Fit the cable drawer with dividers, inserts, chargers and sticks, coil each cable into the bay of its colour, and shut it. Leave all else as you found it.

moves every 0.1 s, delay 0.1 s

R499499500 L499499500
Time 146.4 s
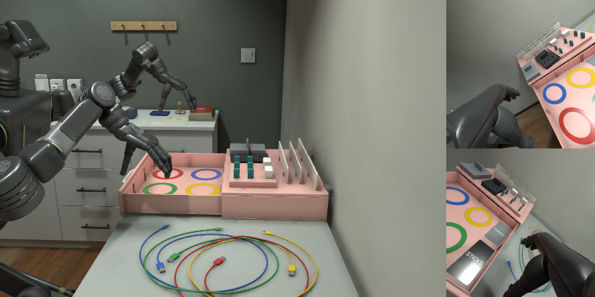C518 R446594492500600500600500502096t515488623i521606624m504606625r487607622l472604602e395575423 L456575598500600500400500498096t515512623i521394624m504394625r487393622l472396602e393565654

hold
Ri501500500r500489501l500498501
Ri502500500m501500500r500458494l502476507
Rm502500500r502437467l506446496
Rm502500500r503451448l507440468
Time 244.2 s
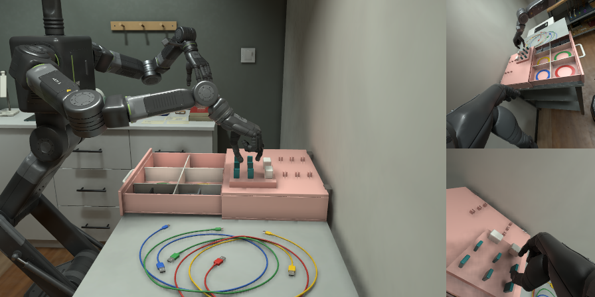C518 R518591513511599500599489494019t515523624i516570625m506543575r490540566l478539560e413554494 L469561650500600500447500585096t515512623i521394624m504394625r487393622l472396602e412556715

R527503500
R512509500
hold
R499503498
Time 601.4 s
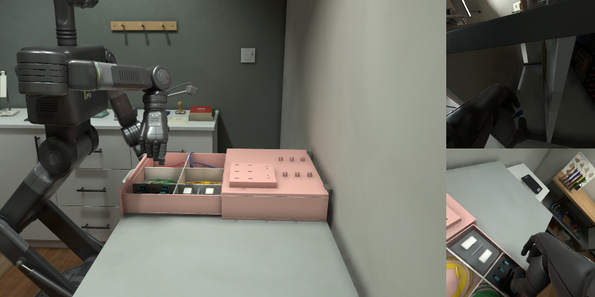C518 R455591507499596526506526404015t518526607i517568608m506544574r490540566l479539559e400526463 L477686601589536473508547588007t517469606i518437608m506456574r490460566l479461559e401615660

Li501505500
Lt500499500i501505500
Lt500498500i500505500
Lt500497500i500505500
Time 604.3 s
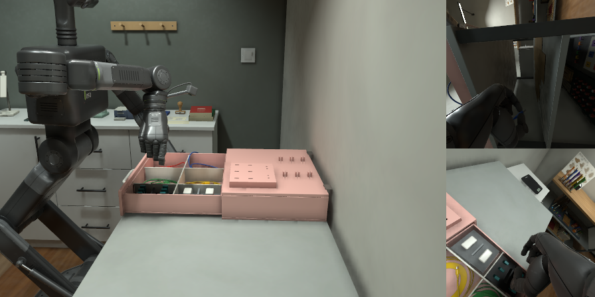C518 R455591507499597526506526404015t518526607i517568608m506544574r490540566l479539559e400526463 L481676618572551453535531588000t518464605i518444609m507455563r490457556l478458551e414598687

L510475530517529504500
L510474529518528504500
L510472528518529503500
L509470523517528502500
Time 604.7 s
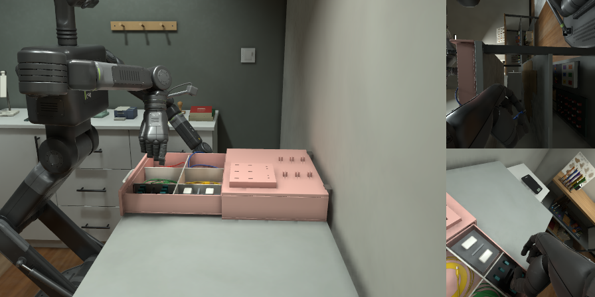C518 R456591507499597526506526404015t518526607i517568608m506544574r490540566l479539559e400526463 L484667629550566444565514574000t518464606i518444609m507455563r489457556l478458551e429581692

L510469519517528502500
L510467516517528501500
L510465514516529500500
L510464513516528499500
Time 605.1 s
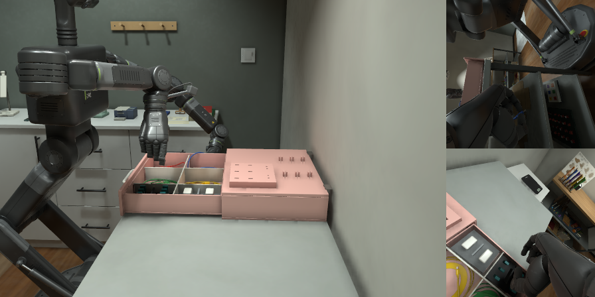C518 R456591507499597526506526404015t518526607i517568608m506544574r490540566l479539559e400526463 L487657635531578445586502551000t518464606i518444609m507455563r489457556l478458551e438571690

L510465511516528498500i503512490
L509465511516527496500
L509464511515527494500
L509464510514526493500
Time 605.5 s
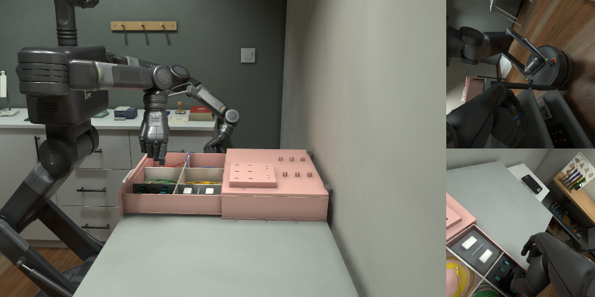C518 R456591507499597526506526404015t518526607i517568608m506544574r490540566l479539559e400526463 L491642642515588456599489511000t518465606i518444609m507455563r489457556l478458551e447555684

L510465508513526493500e513467486
L511464504513526493500
L512463500512526493500
L512463496511526493500
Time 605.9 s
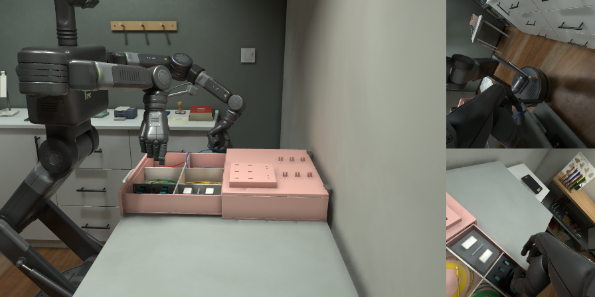C518 R456591507499597526506526404015t518526607i517568608m506544574r490540566l479539559e400526463 L494630644511593466596481479000t518465606i518444609m507455563r489457556l478458551e451545680

L513463494510526493500
L513462493509526492500
L513462493508526491500
L512464494507524491500
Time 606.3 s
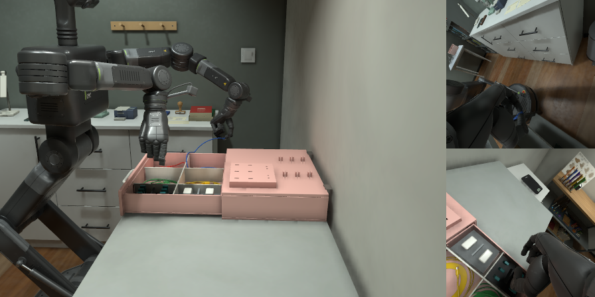C518 R456591507499596526506526404015t518526607i517568608m506544574r490540566l479539559e400526463 L500616642510596475579477444000t518465606i518444609m507455563r489457556l478458551e453534674

L511468495506522491500
L509475496504517493500t499493498i503513489
L506483497503511495500
L502491499
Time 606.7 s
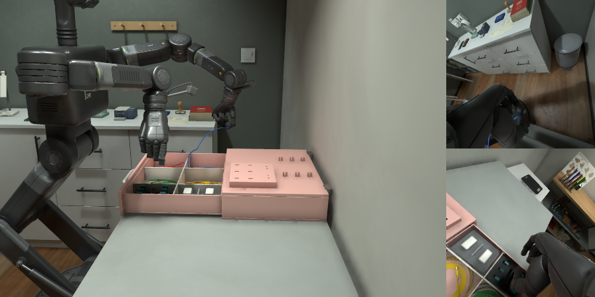C518 R455591507499596526506526404015t518526607i517568608m506544574r490540566l479539559e400526463 L504605640514597478558474423000t518465606i519444609m507455563r489457556l478458551e453525672

L500496500501502499500
hold
hold
L499499501
hold
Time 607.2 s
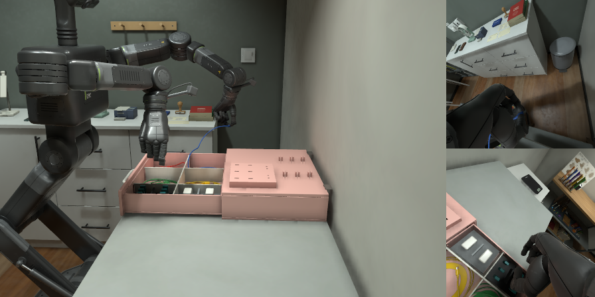C518 R456591507499596526506526404015t518526607i517568608m506544574r490540566l479539559e400526463 L505603640515597479555474421000t518465607i519445608m507455563r489457556l478458551e453523672

hold
L498499501499500500500
hold
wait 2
L499498497500504500500
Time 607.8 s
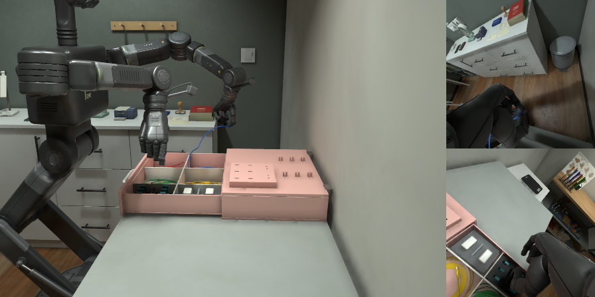C518 R455591507499596526506526404015t518526607i517568608m506544574r490540566l479539559e400526463 L504603640515597478555474421000t518465607i519445608m507455563r489457556l478458551e453523672

L500497493500509500500
L501496487500517500500e501493491
L501495483500524500500
L501494480500529500500
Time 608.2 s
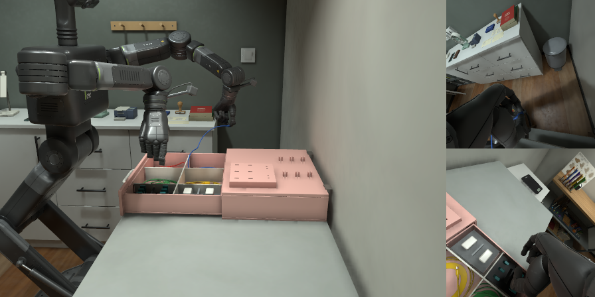C518 R456591507499596526506526404015t518526607i517568608m506544574r490540566l479539559e400526463 L505602636511597476542474413000t518465607i519445608m507455563r489457556l478458551e453522671

L501493478500530500500
L502493478500531500500
L502493478500531499500
L502494478500531499500
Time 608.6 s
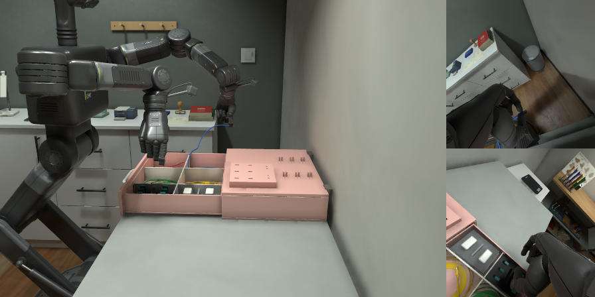C518 R456591507499596526506526404015t518526607i517568608m506544574r490540566l479539559e400526463 L505600626499597474498474403000t518465607i519445608m507455563r489457556l478458551e453519666

L502493477500531500500
L500494474500532500500
L498495470500532499500
L494497464499531497500
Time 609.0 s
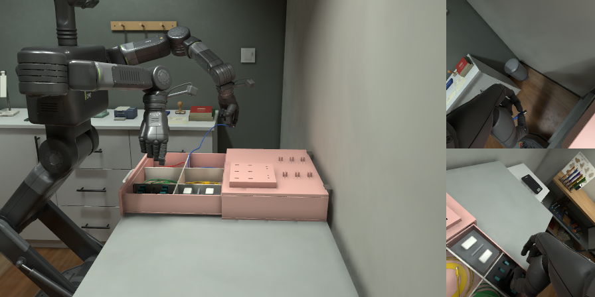C518 R456591507499596526506526404015t518526607i517568608m506544574r490540566l479539559e400526463 L505598617490597477462475411000t518465607i519445608m507455563r489457556l478458551e454518664

L491498459499530496500e501493485
L487500454499530496500
L486500453499530496500
L486501452497530496500
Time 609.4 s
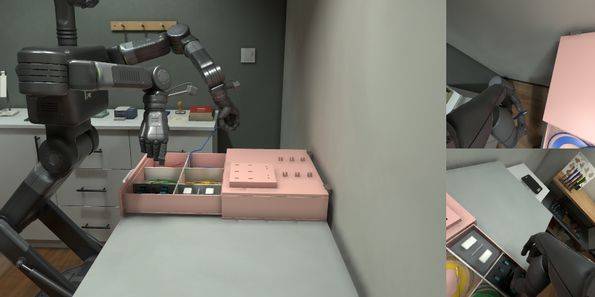C518 R455591507499596526506526404015t518526607i517568608m506544574r490540566l479539559e400526463 L501598598485597482425477438000t518465607i519445608m507455563r489457556l478458551e454516657

L487501452497530496500
L486502452496529497500
L485503451495529496500t501492497
L485506451493526495500
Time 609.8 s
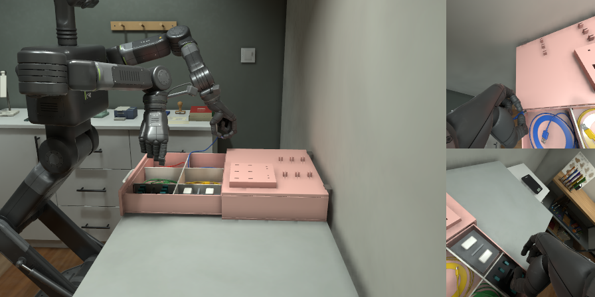C518 R456591507499596526506526404015t518526607i517568608m506544574r490540566l479539559e400526463 L495599579483597484406479474000t518465607i519445608m507455563r489457556l478458551e455517650

L484510450491524494500
L484513450489521495500
L484515450487519495500e503517482
L484516450486519495500e503521481
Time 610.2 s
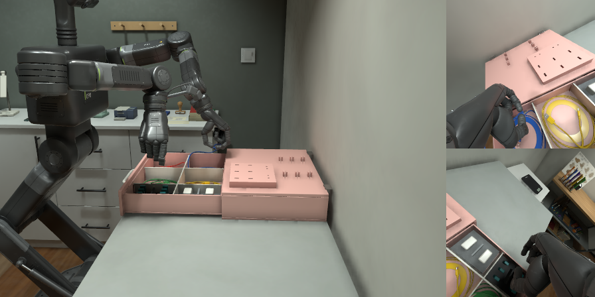C518 R455591507499596526506526404015t518526607i517568608m506544574r490540566l479539559e400526463 L490603561483596478401484503000t518465607i519445608m507455563r489457556l478458551e457522645

L484516450486519496500
L484516451486518498500
L486515456487517498500
L489511466489513499500
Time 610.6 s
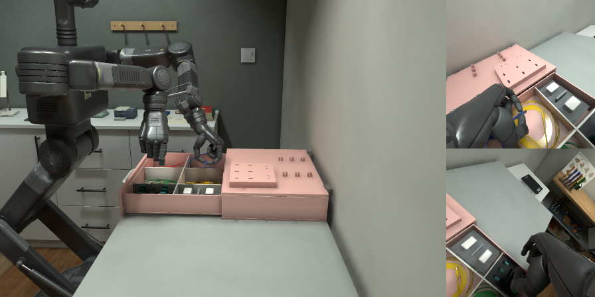C518 R455591507499596526506526404015t518526607i517568608m506544574r490540566l479539559e400526463 L483610540480592465405491531000t518465607i519445608m507455563r489457556l478458551e457531638

L493507477492509499500
L497503489496504500500
hold
L499499501499500500500
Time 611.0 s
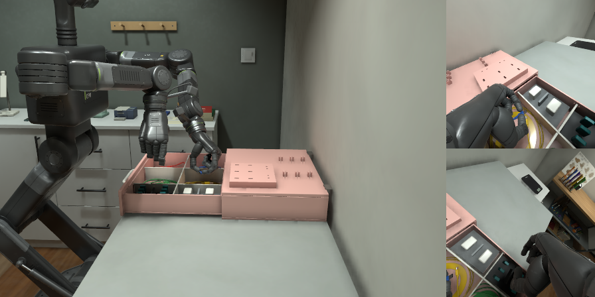C518 R455591507499596526506526404015t518526607i517568608m506544574r490540566l479539559e400526463 L481612531476589460409495542000t518465607i519445608m507455563r489457556l478458551e457538634

hold
hold
L500499501
L500499505500501500500
L500499513501504499500
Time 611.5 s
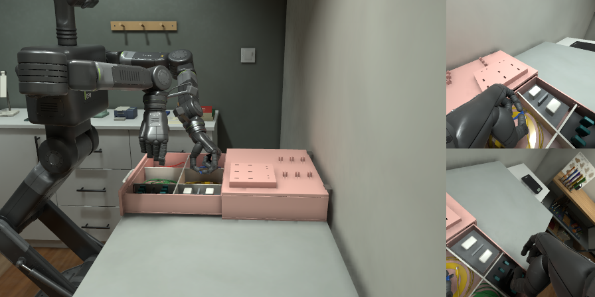C518 R456591507499596526506526404015t518526607i517568608m506544574r490540566l479539559e400526463 L481612532476588459409495542000t518465607i519445608m507455563r489457556l478458551e457538634

L502498527502507498500
L503498541504511498500e503494533
L503499552505515497500e502495542
L503500557504518497500e499499549
